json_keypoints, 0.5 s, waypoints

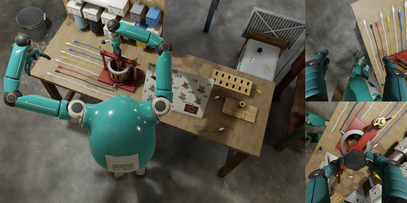R 451 8 302, 3 0 -100, 96 27 3, 49, tips 0 -37 145, 12 29 146, -12 30 147. L 361 469 315, 1 0 -100, 64 -77 1, 126, tips 0 75 145, 12 -74 147, -12 -74 147. Base. Camera -621 -98 1771, 44 -5 -90, -7 -100 3
{"right": {"points": [447.8, 7.5, 421.8, 418.1, -1.5, 300.9, 484.5, 17.1, 302.9], "thumb": [0.0, -36.6, 145.4], "index": [11.5, 29.3, 146.2], "middle": [-11.5, 29.6, 146.6]}, "left": {"points": [359.5, 469.7, 434.7, 407.9, 413.5, 315.5, 314.1, 525.4, 314.0], "thumb": [0.0, 75.1, 145.4], "index": [11.5, -74.0, 146.6], "middle": [-11.5, -74.0, 146.6]}, "base": [0.0, 0.0, 0.000]}

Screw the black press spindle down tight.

{"right": {"points": [447.8, 7.7, 421.2, 426.7, 3.7, 300.5, 475.7, 11.4, 301.9], "thumb": [0.0, -3.1, 134.2], "index": [11.5, 3.5, 138.2], "middle": [-11.5, 3.4, 138.5]}, "left": {"points": [359.3, 469.6, 435.0, 407.8, 413.4, 315.7, 313.9, 525.3, 314.3]}, "base": [0.0, -0.1, 0.000]}
